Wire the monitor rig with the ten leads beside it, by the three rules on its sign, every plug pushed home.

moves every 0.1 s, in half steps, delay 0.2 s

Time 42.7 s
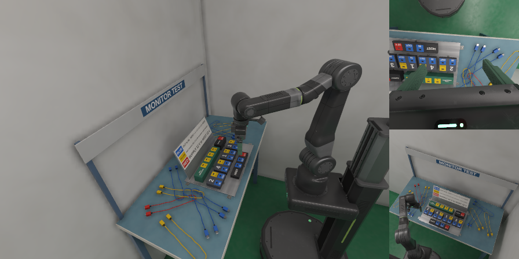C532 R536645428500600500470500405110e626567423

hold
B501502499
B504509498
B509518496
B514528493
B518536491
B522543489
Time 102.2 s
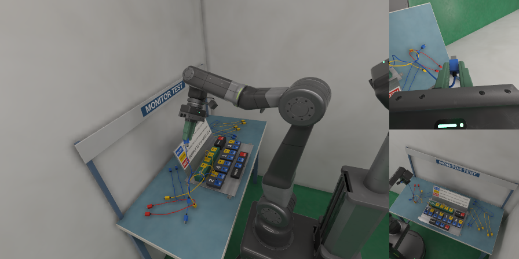C532 R475604398465582456448443436017e559557356

R498468501506500505500
R498472501505500504500
R500474500505500504500
R498480501
R500488500
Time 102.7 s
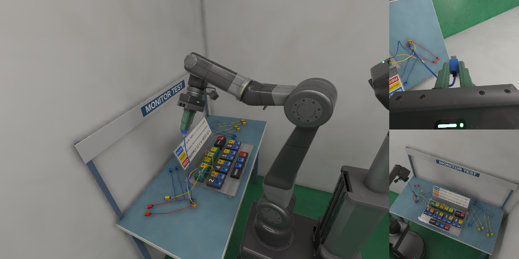C532 R475594398461583462451446432017e562557354

R500494500501500502500
hold
hold
hold
hold
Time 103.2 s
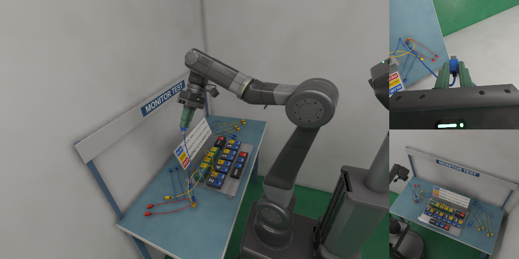C532 R475591398459583463452446431017e563557354

hold
R498500501
hold
hold
R499500498
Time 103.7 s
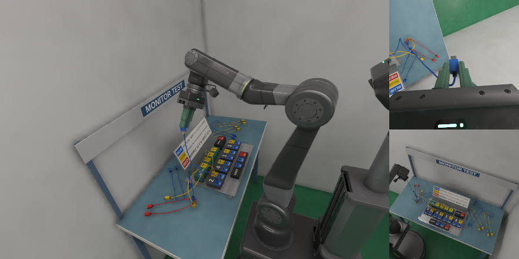C532 R475591398459583463452446431017e563557354

hold
hold
R502516503503500500500
R507540510507500503500
R514574524513500505500
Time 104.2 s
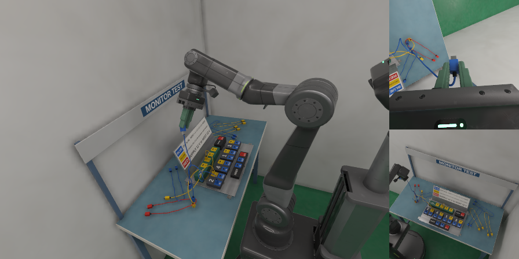C532 R474592398459583463452446431017e563557354

R522600538520502508500
R532610556524502510500
R542610571526500509500
R552604581526500506500
R557598587527502503500
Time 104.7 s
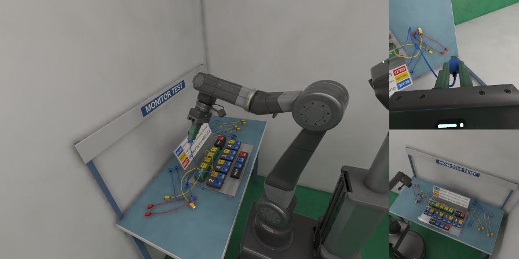C532 R479612406454585474455452425017e566558350

R562594588526502502500
R564594587524500500500
R564596584526500499500
R565598582526502499500
R564600577525502497500
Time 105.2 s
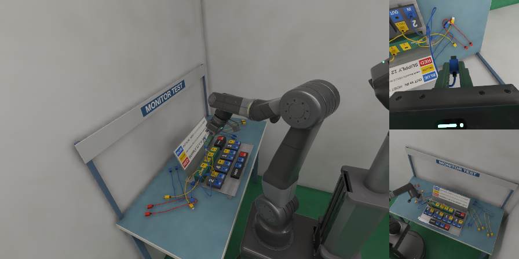C532 R494638429450587493456468416017e560557352

R561604572524502496500
R553612565524502493500
R543620558524500493500
R525628546520500493500
R507632534514502495500
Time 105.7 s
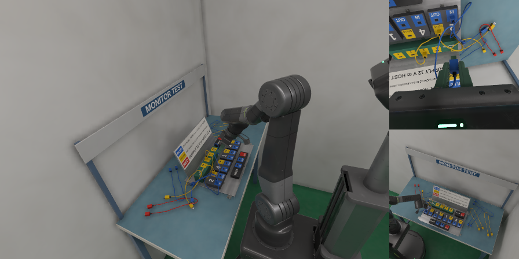C532 R511669450453587514455491411017e551557368

R491634521
R482628515
R482610510
R486586505
R493554500500500500500
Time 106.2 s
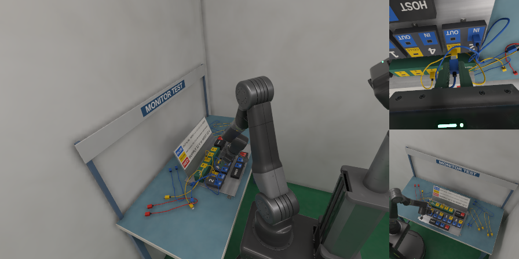C532 R511704457456587522455499411017e541566401

R497530500
R500514497
R500510497
hold
hold
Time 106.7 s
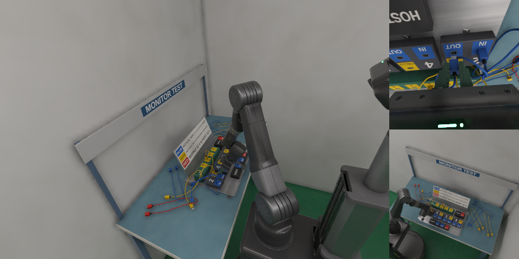C532 R509715458456587522455499411017e537574416

hold
hold
hold
R499498496
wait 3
R500500497
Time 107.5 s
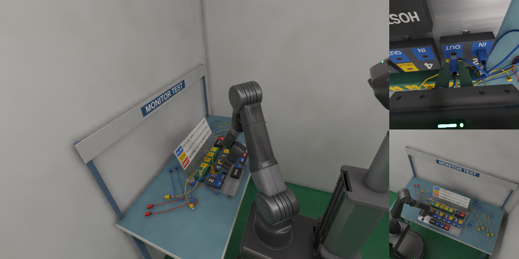C532 R509715458456587521455499411017e536574416

R500504497
R500508497
R500510497
R500512497
R502514499
hold
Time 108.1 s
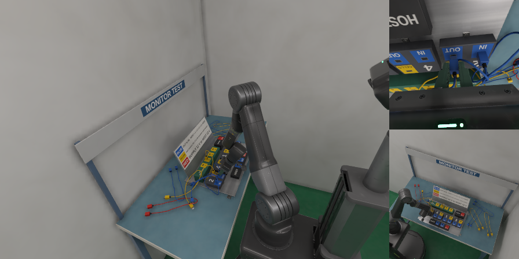C532 R509717457456587522455499411017e536575418

R499506498
hold
hold
R499510498
R499518498
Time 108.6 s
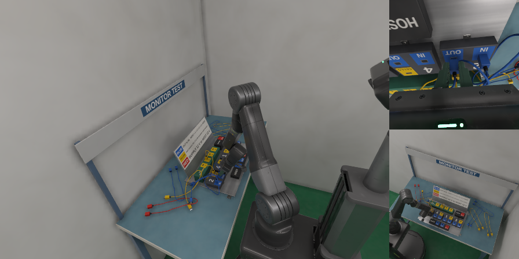C532 R510719458456587522455499411017e536577419

R499524498
R499528498
R499526498
hold
hold
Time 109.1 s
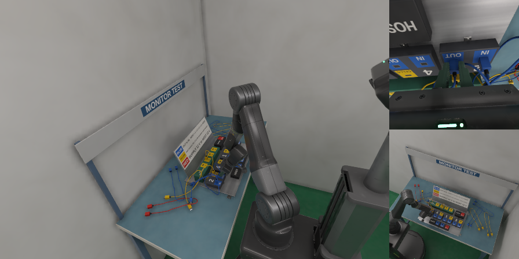C532 R510720457455586522455499411017e537578422

R499514498
R499506498
R499502498
R499498498498500497515
R499496498499500498500
hold
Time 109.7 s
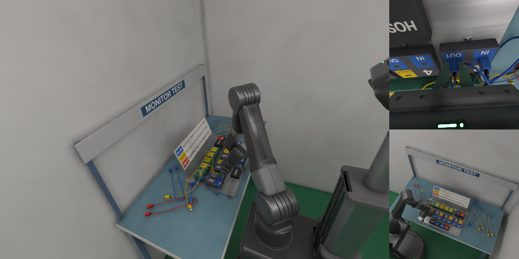C532 R510720457455587522455499411017e536578421

hold
hold
hold
hold
hold
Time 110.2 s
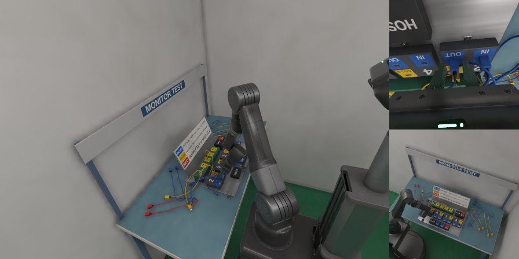C532 R509720458456587522455499411032e536577421

R505490494500500500512
R511474492
R520446483497502502500
R526424477492506506500
R518426473476516512500
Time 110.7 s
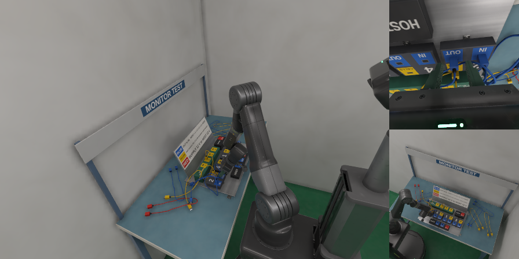C532 R511718457456587521455499411044e537576418

R502442472458528517500
R487458475449532518500
R477466474446532514500
R466474473444532507500
R458478468443530503500
